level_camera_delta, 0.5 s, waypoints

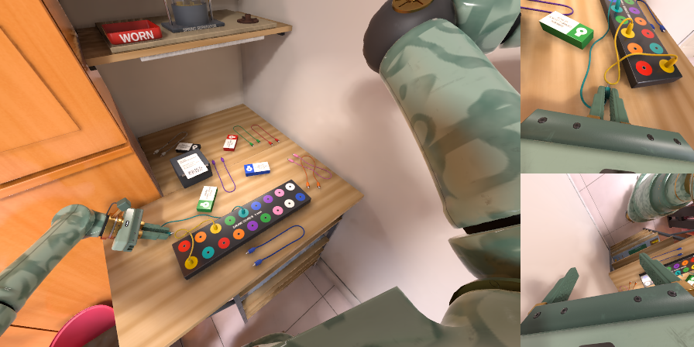R 432 210 164, 0 100 0, -94 0 -34, 110. L -299 574 284, 76 63 17, 22 -1 -98, 11. Base. Head -20 47. Camera 590, 0 73 68, 100 0 0

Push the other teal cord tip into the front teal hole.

R500500500 L505484498505510506490 B500500500
